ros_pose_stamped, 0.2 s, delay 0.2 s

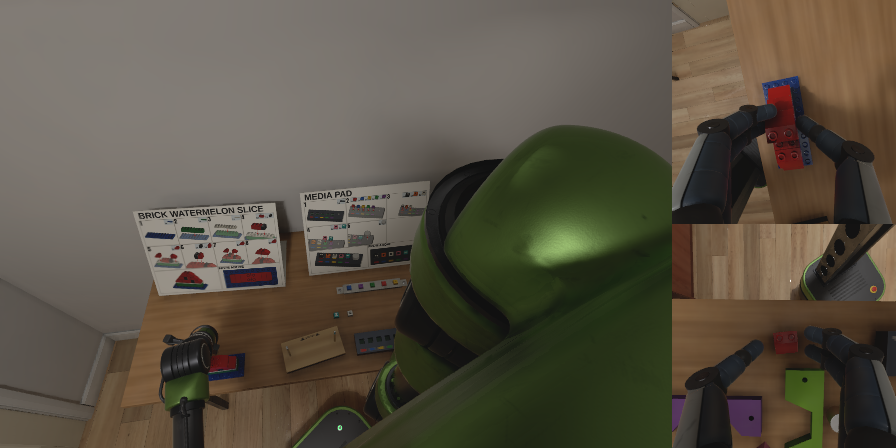R 56 -530 911, -33 22 -92, 49 87 3, 44, tips 0 -31 145, 12 30 146, -12 30 147. L 488 75 946, 18 30 -94, 62 -77 -12, 25, tips 0 22 144, 12 -16 144, -12 -25 147. Base. Camera 88 -52 1814, 45 -41 -79, -68 -74 0
right_pose: {position: {x: 0.0561, y: -0.5303, z: 0.9113}, orientation: {x: -0.247, y: -0.948, z: -0.067, w: 0.190}}
right_gripper: {position: 0.0443}
right_thumb: {thumb_x: 0.0000, thumb_y: -0.0314, thumb_z: 0.1451}
right_index: {index_x: 0.0115, index_y: 0.0299, index_z: 0.1464}
right_middle: {middle_x: -0.0115, middle_y: 0.0302, middle_z: 0.1469}
left_pose: {position: {x: 0.4879, y: 0.0748, z: 0.9462}, orientation: {x: -0.931, y: -0.319, z: -0.135, w: 0.113}}
left_gripper: {position: 0.0254}
left_thumb: {thumb_x: 0.0000, thumb_y: 0.0218, thumb_z: 0.1442}
left_index: {index_x: 0.0115, index_y: -0.0161, index_z: 0.1439}
left_middle: {middle_x: -0.0115, middle_y: -0.0253, middle_z: 0.1468}
base: {forward: 0.0000, left: 0.0000, turn_left: 0.000}

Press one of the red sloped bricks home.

right_pose: {position: {x: 0.0558, y: -0.5302, z: 0.9112}, orientation: {x: -0.247, y: -0.948, z: -0.067, w: 0.190}}
right_gripper: {position: 0.0445}
right_thumb: {thumb_x: 0.0000, thumb_y: -0.0315, thumb_z: 0.1451}
right_index: {index_x: 0.0115, index_y: 0.0294, index_z: 0.1463}
left_pose: {position: {x: 0.4876, y: 0.0747, z: 0.9621}, orientation: {x: -0.931, y: -0.319, z: -0.135, w: 0.112}}
left_gripper: {position: 0.0413}
left_thumb: {thumb_x: 0.0000, thumb_y: 0.0298, thumb_z: 0.1452}
left_index: {index_x: 0.0115, index_y: -0.0283, index_z: 0.1468}
left_middle: {middle_x: -0.0115, middle_y: -0.0296, middle_z: 0.1463}
